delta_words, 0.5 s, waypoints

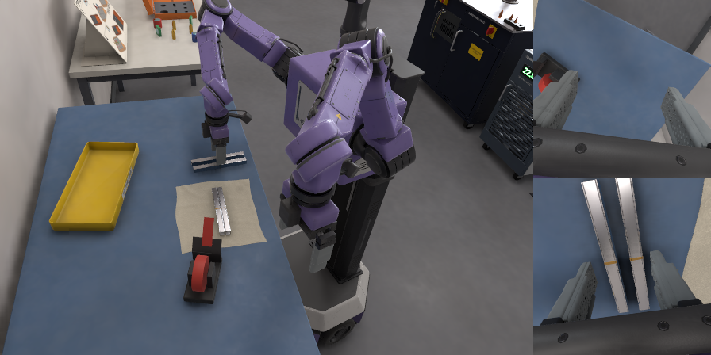R -109 802 965, 0 100 0, 31 0 -95, 61. L 92 562 438, 0 100 0, 47 0 -88, 94. Base. Camera 844, 4 68 73, 100 -5 0

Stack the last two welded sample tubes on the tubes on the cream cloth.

R down 26 near 1 ccw 1 open 1 L right 0 B500500499
